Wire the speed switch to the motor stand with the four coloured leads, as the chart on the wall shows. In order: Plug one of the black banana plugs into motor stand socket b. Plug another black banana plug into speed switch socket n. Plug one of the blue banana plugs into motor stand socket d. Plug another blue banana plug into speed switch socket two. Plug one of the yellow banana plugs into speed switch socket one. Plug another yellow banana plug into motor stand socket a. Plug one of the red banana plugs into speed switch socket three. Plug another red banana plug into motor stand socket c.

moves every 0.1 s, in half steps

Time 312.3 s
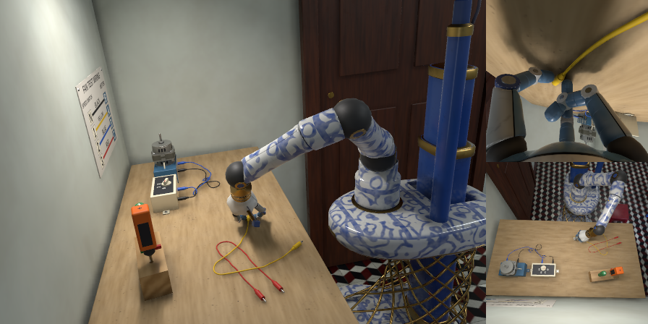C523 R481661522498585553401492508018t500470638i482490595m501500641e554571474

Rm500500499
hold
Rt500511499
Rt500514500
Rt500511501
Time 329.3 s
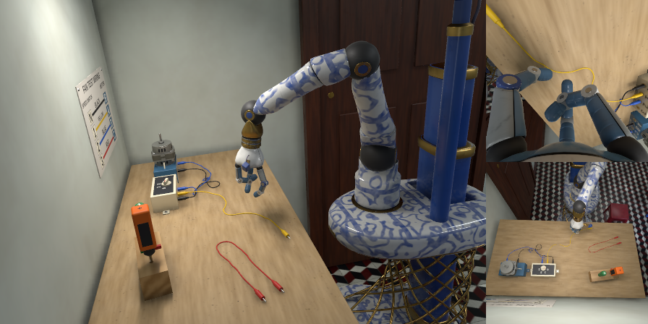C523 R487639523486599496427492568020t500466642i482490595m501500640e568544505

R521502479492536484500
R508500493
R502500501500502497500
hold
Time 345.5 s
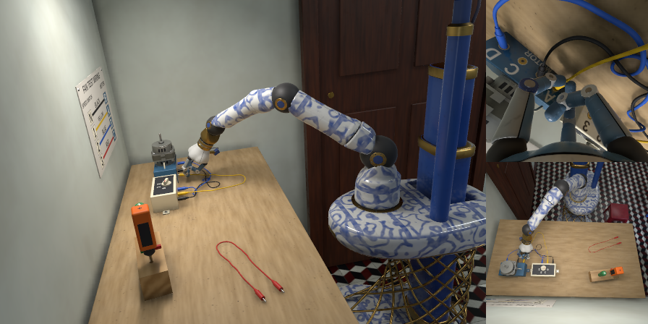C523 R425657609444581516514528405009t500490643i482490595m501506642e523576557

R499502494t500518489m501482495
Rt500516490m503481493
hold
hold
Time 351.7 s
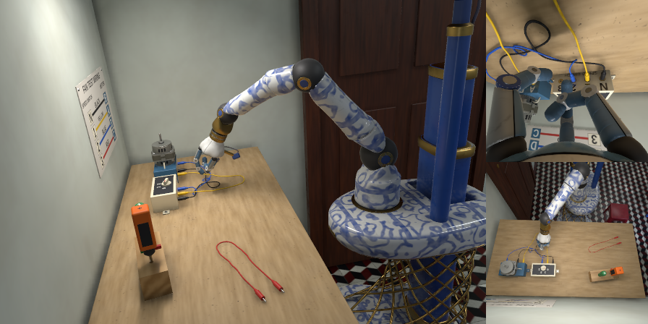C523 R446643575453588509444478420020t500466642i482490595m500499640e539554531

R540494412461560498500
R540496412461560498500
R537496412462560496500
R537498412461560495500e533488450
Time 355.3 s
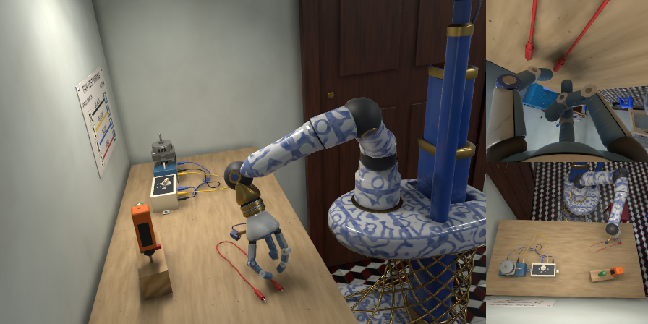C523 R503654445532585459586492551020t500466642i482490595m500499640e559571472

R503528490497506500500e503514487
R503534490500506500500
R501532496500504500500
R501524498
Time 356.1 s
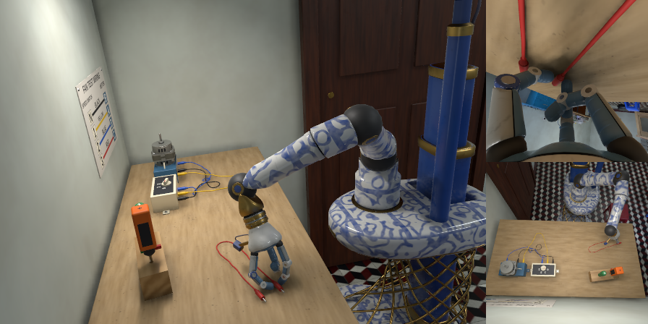C523 R503662443530585456588494548018t500470638i482490595m500499640e558574469

hold
R502500501m501501499
R502498501m502502499
hold
R500498500
Rm499499500
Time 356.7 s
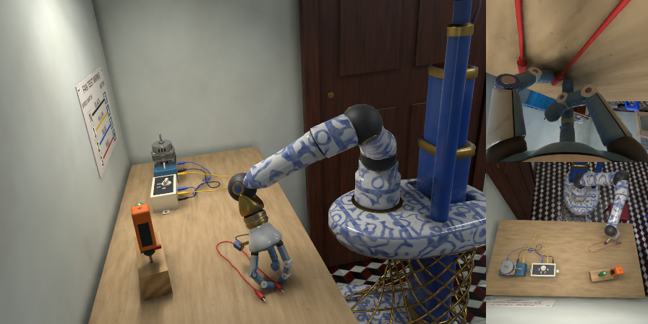C523 R504661443530585457588493547019t500470638i482490595m502501639e559574469

Rm499499501
Rt500511499
Rt500514500
Rt500511501
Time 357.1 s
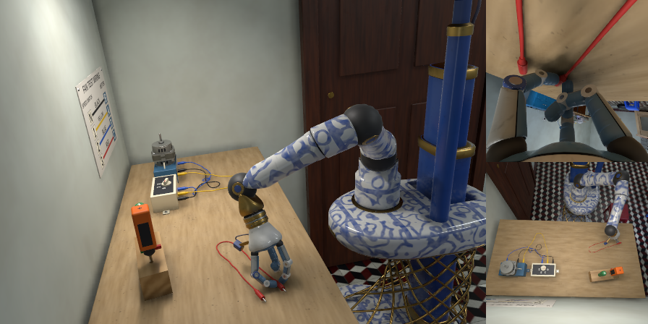C523 R504661443530585457588493547012t500479638i482490595m501501641e559574469

Rt500511499
Rt500514496m500496498
Rt500517492m500492497
Rt500514492m500487495
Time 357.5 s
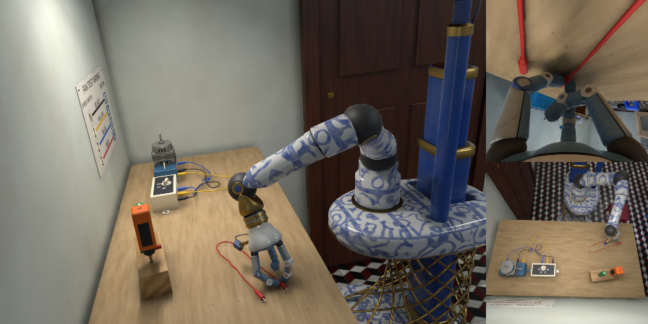C523 R504661443530585457588493547011t500486639i482490595m501506641e559574469

Rt500508494m501482493
Rt500504495m503481491
hold
hold
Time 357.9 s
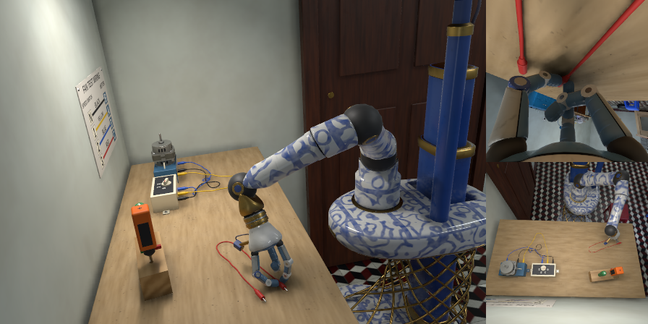C523 R504661443530585457588493547011t500483638i482490595m501503640e559574469

R499484502
R499466502
R498450503
R498446506e510480510
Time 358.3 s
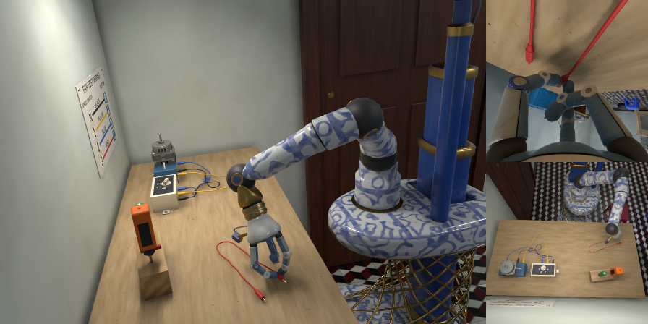C523 R503654444530585457588493547011t500482638i482490595m501502640e560571471

R499464504
R500486500
hold
hold
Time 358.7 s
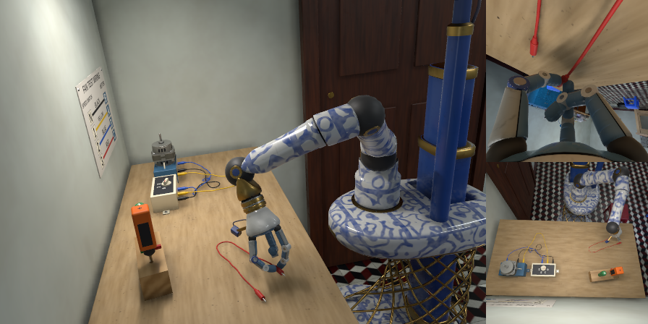C523 R503651444530585457588493547011t500482638i482490595m501502640e561569472

R498468509499494504500
R493438520497488513500
R486424542498476526500
R479430560499464537500
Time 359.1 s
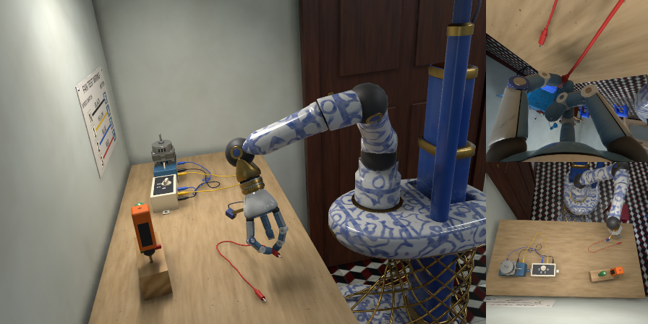C523 R501639450524588459581505558011t500482638i482490595m501502640e563563476

R476442570501456544500e532458534
R475456572501454544500e530464530
R475466572504452544500
R474474573507452540500
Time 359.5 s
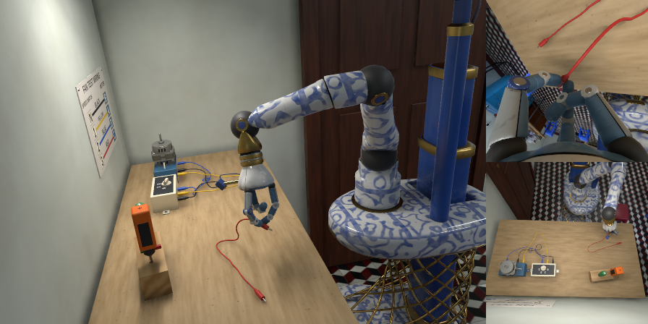C523 R495630465508593465553526581011t500482638i482490595m501502640e569555483

R474478573509452537500
R473482575512450537500
R473486575513450535500
R473488575516448535500e511480531
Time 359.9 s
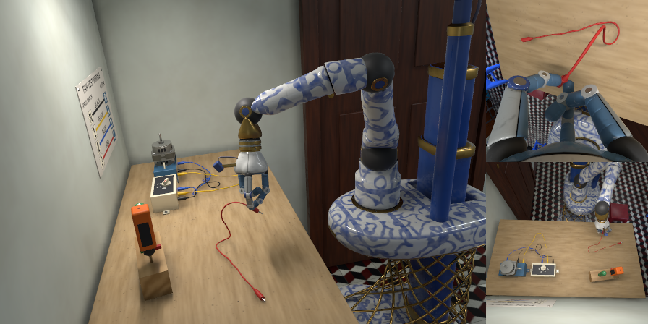C523 R489627481494596473513528595011t500482638i482490595m501502640e572549491

R473490575517448533500e508482532
R473490575518448532500
R472492576521448529500
R472494576522448527500
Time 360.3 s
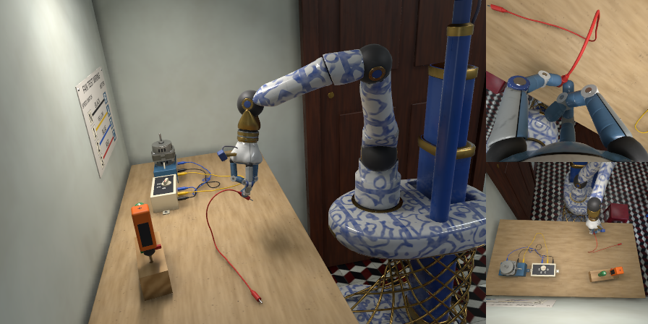C523 R483625497481596481471513595011t500482638i482490595m501502640e573545499

R472496576523446525500
R473496575523448523500
R472498576524448521500
R472498576527448521500
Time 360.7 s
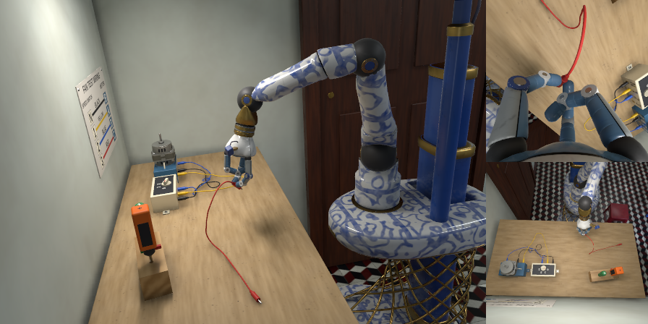C523 R477625514472595488437491577011t500482638i482490595m501502640e572542507

R472498576529448518500
R472500576529448515500e483500519
R469500580529446515500e478502519
R470500578529446512500
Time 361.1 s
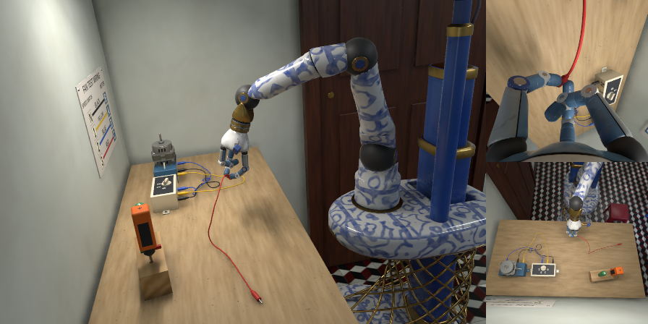C523 R471625530465593495415471544011t500482638i482490595m501502640e568541512

R472498579530446510500
R470500578531448509500
R471500581531446509500
R469502580532446507500
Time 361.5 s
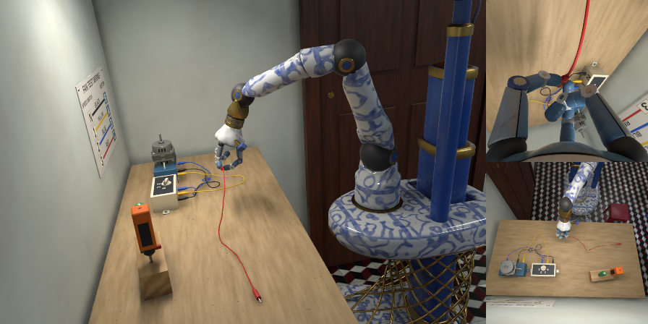C523 R464625547460592500408460501011t500482638i482490595m501502640e562542517

R469502580531448506500
R470504578532448504500
R471506581533448503500
R471508581533446503500
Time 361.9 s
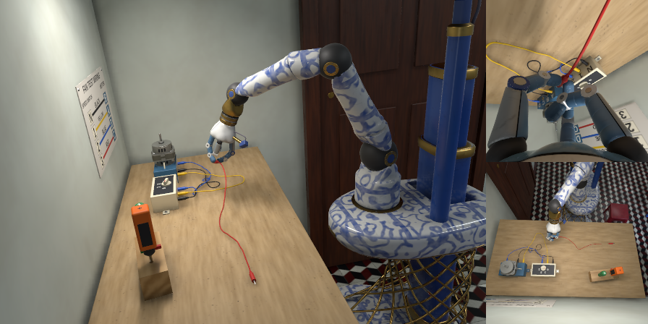C523 R458626564457590505417463458011t500482638i482490595m501502640e554545523

R469508580532448502500e460518530
R471510581533448500500e458520531
R469516580534448501500e460522535
R469518580533448500500
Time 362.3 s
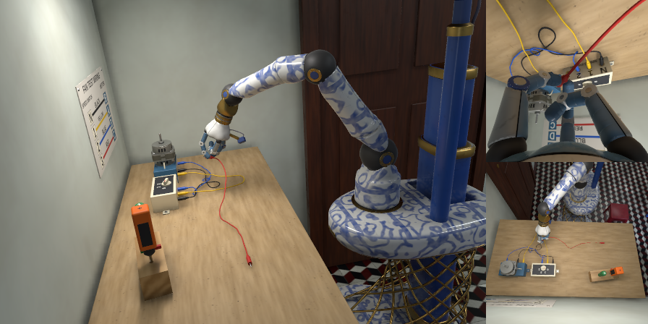C523 R452629581455589509440477423011t500482638i482490595m501502640e545549530

R471524581534448501500
R472530579534448501500
R470536575534450501500
R468542568534450501500
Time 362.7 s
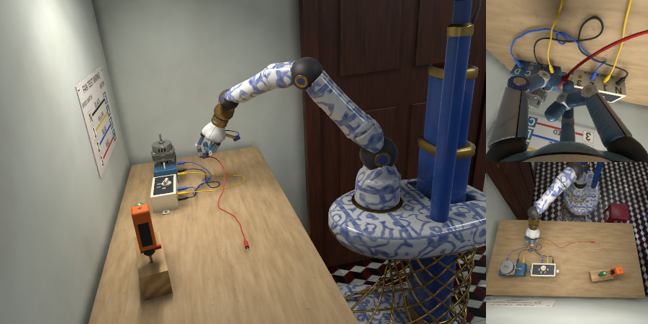C523 R445636597451586513473499404011t500482638i482490595m501502640e538555541

R464552553536450500500
R463562532534452501500
R459572491532460502500
R461572455526468502500
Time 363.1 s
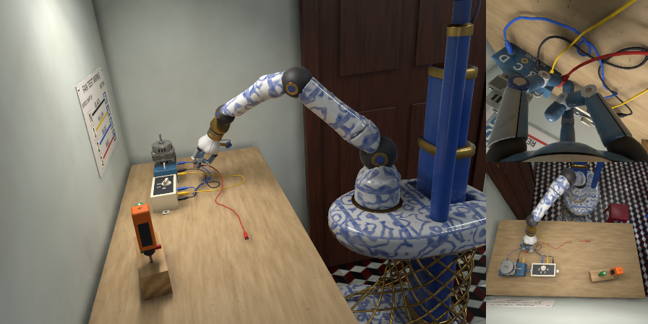C523 R437649601447583516505522402011t500482638i482490595m501502640e532562549

R468562427516478502500e478516473
R474546422509488502500e481510463
R483530434
R489520451
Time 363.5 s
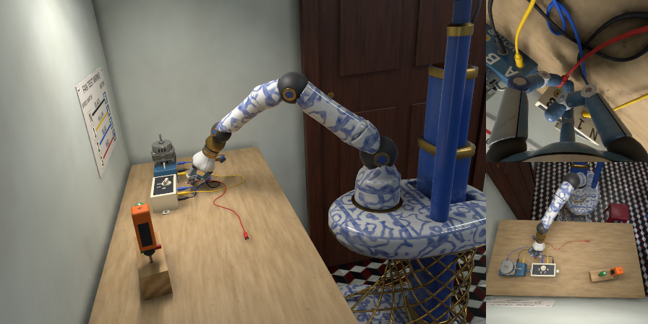C523 R432658587445582517512528405011t500482638i482490595m501502640e528565543

R495510474
hold
R500500497
hold
hold
